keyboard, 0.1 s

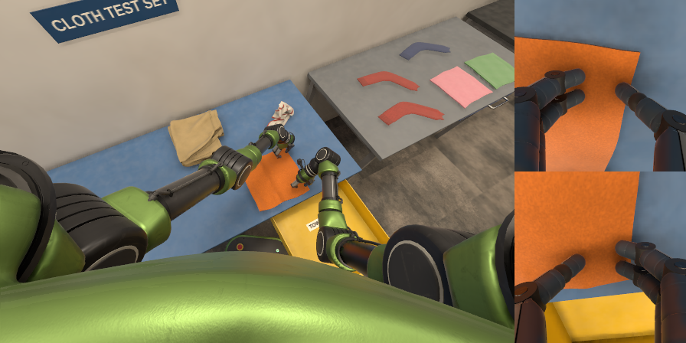R 217 914 335, 0 100 0, 92 0 39, 30, tips 0 -24 146, 12 23 146, -12 23 147. L 137 915 516, 0 100 0, 89 0 46, 30, tips 0 24 146, 12 -23 146, -12 -23 146. Base. Head 5 66. Camera 1740, 0 91 41, 100 0 0

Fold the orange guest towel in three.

L> x1
